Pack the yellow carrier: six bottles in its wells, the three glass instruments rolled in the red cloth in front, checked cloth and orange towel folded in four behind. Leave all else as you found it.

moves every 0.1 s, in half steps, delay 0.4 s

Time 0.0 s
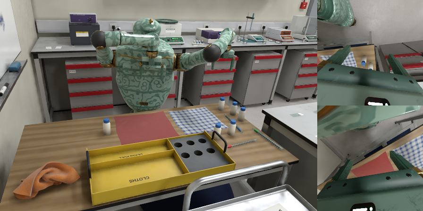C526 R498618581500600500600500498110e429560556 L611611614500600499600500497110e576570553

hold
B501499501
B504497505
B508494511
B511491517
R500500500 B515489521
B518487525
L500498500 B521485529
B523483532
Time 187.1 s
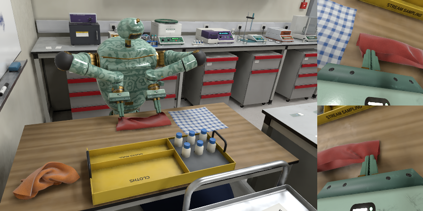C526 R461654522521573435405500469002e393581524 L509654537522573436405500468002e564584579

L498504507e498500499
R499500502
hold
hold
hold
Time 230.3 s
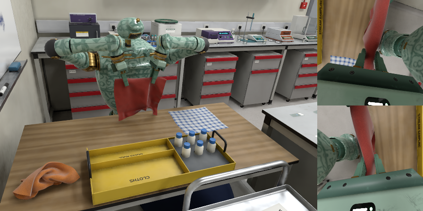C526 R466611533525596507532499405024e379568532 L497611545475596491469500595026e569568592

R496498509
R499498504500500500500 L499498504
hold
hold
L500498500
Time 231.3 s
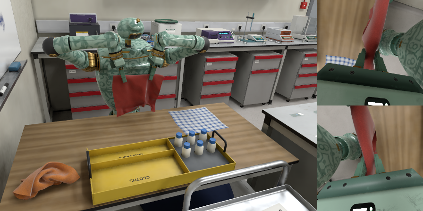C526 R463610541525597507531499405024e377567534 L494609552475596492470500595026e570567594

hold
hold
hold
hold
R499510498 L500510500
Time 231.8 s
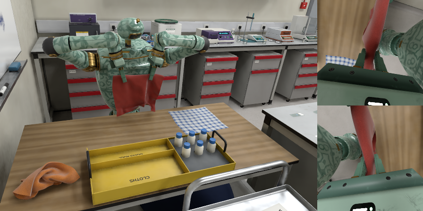C526 R463610541525597507531499405024e377567534 L494609552475597492470500595026e570567594

R501522496 L501522496
R504532491500502500500 L502532491
R505536486 L505536486
R507538480 L506536482
R508534475 L508534477499500498500
R509532471 L509532473
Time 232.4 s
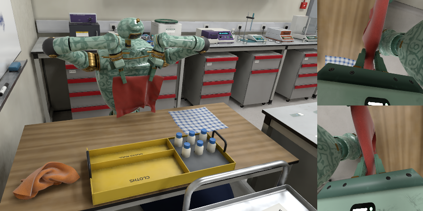C526 R463612541525597507531499405024e377568533 L494612552475596492470500595026e570569594

R511530470 L511530470
R511530470 L511530470
R510528468 L511530470
R510528468 L510530468500500500500
R510528468 L511530470
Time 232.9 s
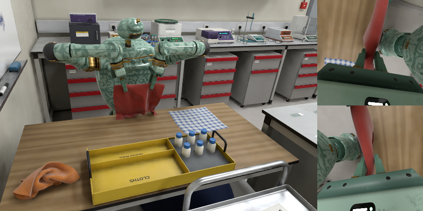C526 R465622535525597508531500405024e378573530 L496621546475597492470500595026e571573591

R511528470 L511530470
R509528471 L511530470
R508528469 L511530470
R510530468 L511530470
R510528468 L511530470
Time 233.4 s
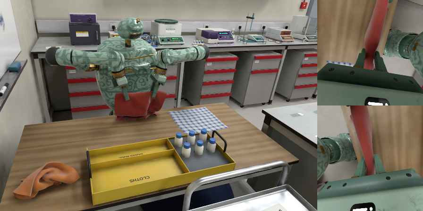C526 R468630526525597507531499405024e381577528 L499629538475597493470500596026e570578587

R509528471 L511530470
R509528471 L511530470
R510528468 L511530470
R510528468 L513530470
R510528468 L511530470
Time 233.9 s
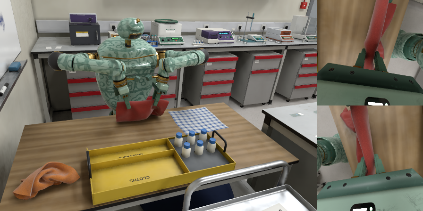C526 R471639518525597507531500405024e385582525 L502637529475596493471499596026e569583584

R508528469 L511530470
R508528469 L511530472
R509528471500502500500 L513530472499500498500
R508528469 L513530470
R508528469 L513530470
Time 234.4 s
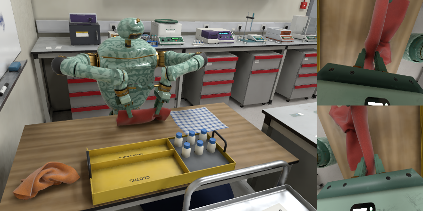C526 R473647510525597507531499405024e389587523 L505646521474596493471500596025e566588580

R509528471 L511530472
R506526476 L509528479
R504524484 L507526488
R502518491 L504520493
R499512496 L503514497
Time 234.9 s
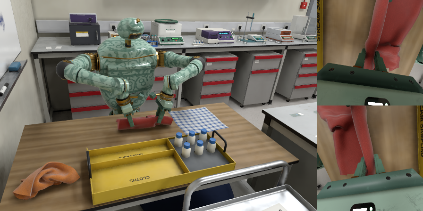C526 R476655501524597508530500405024e394592522 L507654512475596493471499596025e563593576

R498504499
R498500499
L502500501
hold
hold
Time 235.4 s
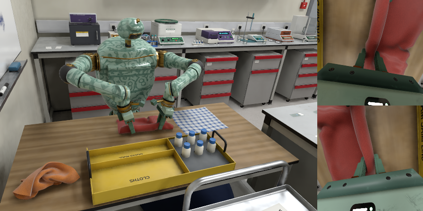C526 R478661497524597507530499405024e397596521 L509660508475596492471500596025e561597574

hold
hold
hold
hold
hold
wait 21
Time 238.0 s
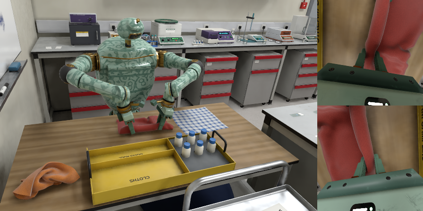C526 R478661497525597507531499405024e397596521 L509660508475596492471500596025e561597574

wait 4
R498500501 L502504501
R498504501 L502506501
R500506500 L503508503
R500506500 L503510503
R498504501 L503508503
R498504501 L502510501
R498506499 L502510501
R500498500500500500500 L500498500500500500500
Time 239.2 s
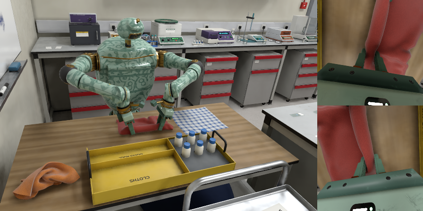C526 R478662497525597507531499405024e397596521 L509661508475596492471500596025e561598574

L502498501
L501498502
hold
hold
R498500501
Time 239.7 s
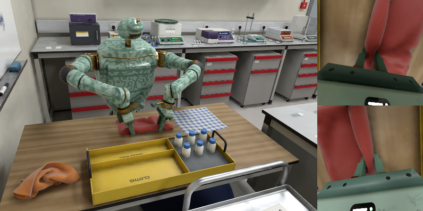C526 R478663497525597507531499405024e398597521 L509662508475596492470500596025e561598574

hold
R498500501500502500522 L501498502499500498521
hold
L501498502
hold
hold
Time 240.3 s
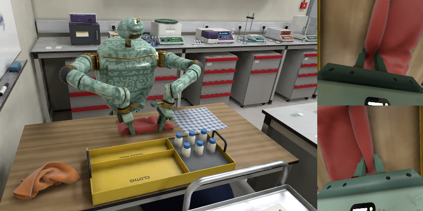C526 R478663497525597507531499405024e397597521 L509662508475596492470500595025e561598574

hold
hold
hold
hold
hold
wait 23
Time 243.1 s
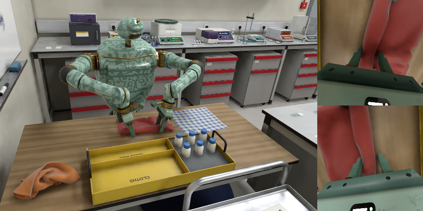C526 R477663497525597507530499405046e397597521 L509662508475597492470500595046e561598574

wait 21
R499482502500498500500 L501484502
R496464501 L502466501500498500500
R496448501 L502448501
R493440506500498500500 L502440508502498499500
R486442518 L499442521
R480450534501498502497 L495450536501498498497
R475460546499500504500 L494460549
R471466549499500504500 L494466555501500498500
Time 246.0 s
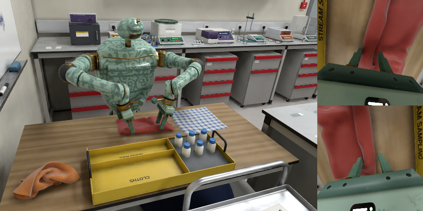C526 R477657497525597508531500405046e396594521 L509656508476597492469500595046e561595574

R470470551499500504500 L493470560501502498500
R470472551499500504497 L492472558503502495497
R475474546 L494476549
R479478537501500502500 L496480540501500498500
R484486527 L495486530
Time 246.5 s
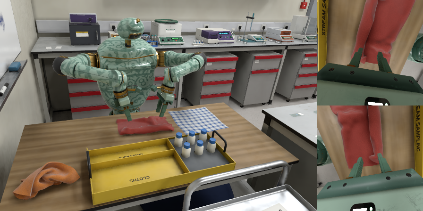C526 R472645506523597507532499405043e389586524 L509644518477597492468500595043e566587580

R489490520501500502500 L497488521
R495494512 L499492511502500499500
hold
hold
L499500502
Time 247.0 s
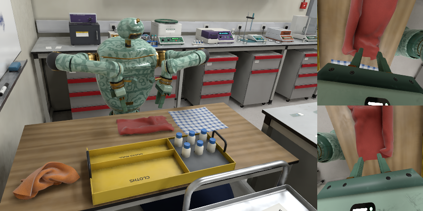C526 R465639516521598506531499405040e382582526 L508638530480598493469500595040e570582585

R499500502 L499502504
R497510505 L502512506
R494522510501500502497 L506522509499500498497
R491536515 L510534514
R488542518499500502500 L511542518501500498500
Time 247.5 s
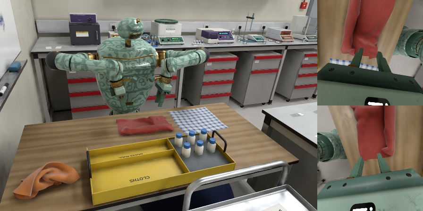C526 R465639517520598506531500405040e381581526 L507638531480598494468499595040e570582586

R489546520499500504500 L511548520501500498500
R489546520499500504497 L511548520499500498497
R491548519 L511546520499500498500
R491546515499498502500 L508546516501500498500
R494542510 L504542509
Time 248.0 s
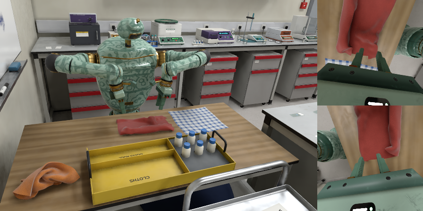C526 R463646520519598506532500405037e380584526 L509645534481598494469500595037e572585587

R497534505500500500500 L503536505499500498500
R499526502 L501526504
R498516501 L499516502
R498508501
L500502500
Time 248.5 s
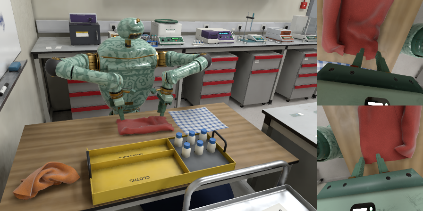C526 R461658524516599506532500405034e380590525 L511657538483598495469500595034e575591588

hold
hold
hold
R501502502 L501500502
R501504502 L500502500
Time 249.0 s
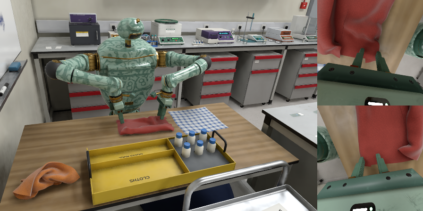C526 R460662524516598506532500405034e380592524 L512661538484598494469500595034e575593588

R501504502 L498506501
R502504499 L498506501
R502504501 L499504502
R501504502 L498504501
R501506502 L498506501
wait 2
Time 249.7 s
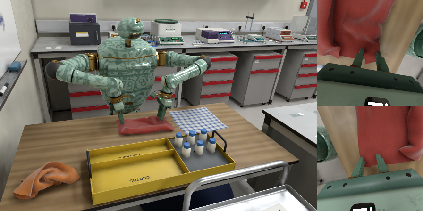C526 R461663524516598506532500405034e380593524 L512663538484598494469500595034e575594587

hold
R501504502
hold
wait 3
R500506500
hold
